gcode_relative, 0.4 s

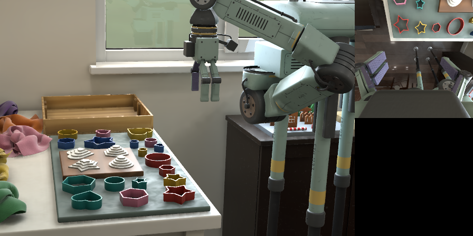R 476 194 260, 0 0 -100, 0 -100 0, 120. Base. Camera 873 1527 547, -24 -94 -24, -97 24 2

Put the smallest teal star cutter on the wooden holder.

G91 G1 X12.3 Y-2.0 Z-12.9 A0.0 B0.0 C-1.9 S79.9
M100 (base) 0.4 0.0 0.0
